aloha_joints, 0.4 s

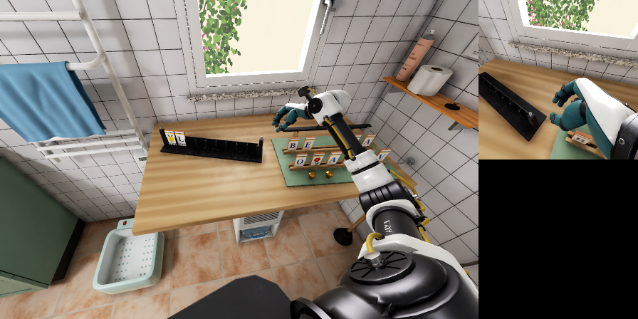R joints 26 55 92 68 -67 32, 557 -459 139, 19 51 -84, 95 -33 2, 20, tips 15 29 124, 23 64 125, 6 64 125, -10 41 66, -21 39 60. Torso joints 328. Base. Camera 89 -43 570, 62 -33 -72, -45 -89 2
[0.457, 0.968, 1.598, 1.191, -1.164, 0.550, 0.21, 0.015, 0.029, 0.124, 0.023, 0.064, 0.125, 0.006, 0.064, 0.125, -0.010, 0.041, 0.066, -0.021, 0.039, 0.060, 0.328, 0.000, 0.000, 0.000]

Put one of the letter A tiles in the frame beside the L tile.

[0.432, 1.180, 1.347, 1.565, -1.161, 0.189, 0.21, 0.015, 0.030, 0.124, 0.023, 0.065, 0.125, 0.006, 0.064, 0.125, -0.010, 0.041, 0.066, -0.022, 0.039, 0.059, 0.328, 0.000, 0.000, 0.000]
